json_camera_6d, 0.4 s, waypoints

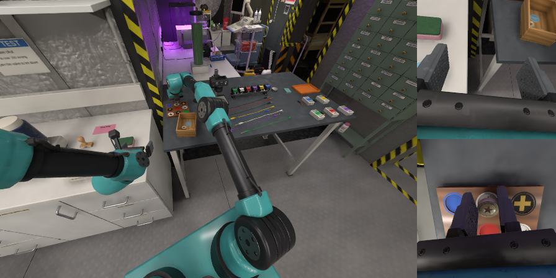R -236 -280 998, -17 31 94, 91 -31 27, 29. L -294 33 580, -8 -42 90, 100 -7 6, 94. Camera 604, 0 -66 -75
{"right": {"position": [-0.236, -0.280, 0.998], "rotation": [-0.372, -0.899, 0.231, 0.913, -0.309, 0.266], "gripper": 0.029}, "left": {"position": [-0.294, 0.033, 0.580], "rotation": [-0.035, -0.904, -0.426, 0.996, -0.066, 0.059], "gripper": 0.094}}

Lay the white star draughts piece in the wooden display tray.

{"right": {"position": [-0.237, -0.273, 1.005], "rotation": [-0.372, -0.899, 0.232, 0.913, -0.309, 0.266], "gripper": 0.024}, "left": {"position": [-0.294, 0.033, 0.580], "rotation": [-0.035, -0.904, -0.426, 0.996, -0.066, 0.059], "gripper": 0.094}}
